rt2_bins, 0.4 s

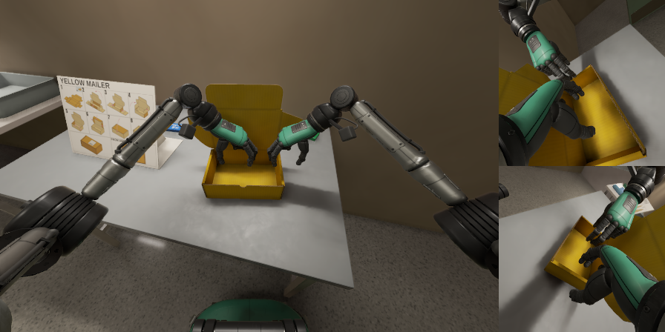R 520 -118 898, 0 0 -100, 3 100 0, 60, tips 15 10 124, 23 85 126, 7 84 125, -10 40 66, -22 39 59. L 517 42 903, 0 1 -100, 0 100 1, 69, tips 15 -5 124, 23 -89 125, 6 -89 125, -10 -41 66, -22 -40 60. Base. Head 0 38. Camera 152 0 1270, 68 0 -73, 0 -100 0

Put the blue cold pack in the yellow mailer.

0 127 127 128 128 128 128 96 128 128 128 128 128 128 128 128 128 128 128 128 128 128 128 128 128 128 128 128 128 70 128 128 128 128 128 128 128 128 128 128 128 128 128 128 128 128 128 128 128 128
